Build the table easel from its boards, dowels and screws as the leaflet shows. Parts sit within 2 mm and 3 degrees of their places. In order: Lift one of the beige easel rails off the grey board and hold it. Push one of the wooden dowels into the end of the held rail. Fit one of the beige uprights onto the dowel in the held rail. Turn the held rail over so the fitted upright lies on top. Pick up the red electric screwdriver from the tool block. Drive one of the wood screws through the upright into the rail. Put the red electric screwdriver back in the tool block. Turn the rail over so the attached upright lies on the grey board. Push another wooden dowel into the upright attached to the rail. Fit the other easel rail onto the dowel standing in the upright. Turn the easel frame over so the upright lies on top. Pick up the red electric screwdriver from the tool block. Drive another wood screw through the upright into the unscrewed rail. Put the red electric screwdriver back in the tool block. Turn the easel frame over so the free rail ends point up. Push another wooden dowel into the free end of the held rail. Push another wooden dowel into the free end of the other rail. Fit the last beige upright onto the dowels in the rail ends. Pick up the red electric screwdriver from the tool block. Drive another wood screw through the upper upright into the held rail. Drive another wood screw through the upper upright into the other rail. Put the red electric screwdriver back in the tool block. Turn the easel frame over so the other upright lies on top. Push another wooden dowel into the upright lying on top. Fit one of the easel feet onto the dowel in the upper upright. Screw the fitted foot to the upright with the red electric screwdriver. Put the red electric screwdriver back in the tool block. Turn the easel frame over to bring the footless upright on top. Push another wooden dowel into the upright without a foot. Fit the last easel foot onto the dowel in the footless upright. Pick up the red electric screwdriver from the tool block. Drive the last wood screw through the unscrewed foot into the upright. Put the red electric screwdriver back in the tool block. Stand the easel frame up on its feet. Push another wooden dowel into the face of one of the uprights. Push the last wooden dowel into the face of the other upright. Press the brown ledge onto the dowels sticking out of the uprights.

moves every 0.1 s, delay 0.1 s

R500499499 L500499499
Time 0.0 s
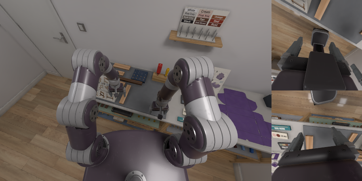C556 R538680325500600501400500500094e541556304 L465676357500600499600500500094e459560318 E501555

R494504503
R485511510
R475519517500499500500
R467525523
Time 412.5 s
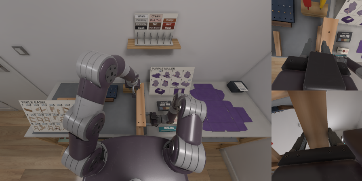C554 R506695326400501499501501400070e564626325 L493654374504593537600499493046e471551307 E499553

L480502551504502500510
L481508549505503500500
L481514548505503500510
L482521546505503500500
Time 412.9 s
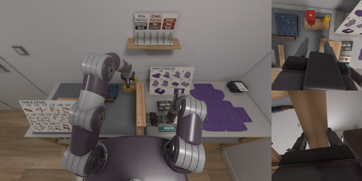C554 R506695326400501499501501400070e564626325 L485658396506591541599499489066e467561319 E499553

L484526541505503500505
L488525532505502500500
L491520522
L494513512502501500500
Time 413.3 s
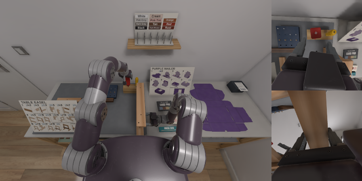C554 R506695326400501499501501400070e564626325 L479669411507589545599500485071e464575328 E499553

L498506505
hold
L500499499501500500500
L499499499
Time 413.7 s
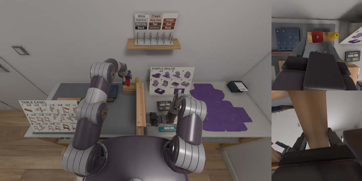C554 R506695326400501499501501400070e564626325 L479670412507588546599500485071e464577330 E499553

hold
hold
hold
hold
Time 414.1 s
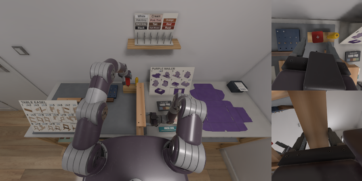C554 R506695326400501499501501400070e564626325 L479670412507588547599500485071e464577330 E499553

hold
hold
hold
hold
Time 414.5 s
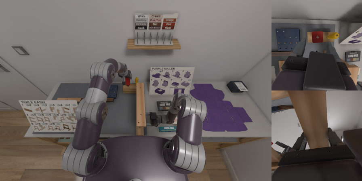C554 R506695326400501499501501400070e564626325 L479670412507588547599500485071e464577330 E499553

L500505501500496500500
L501511504501492500500
L502515507501489500500
L501518509501487500500
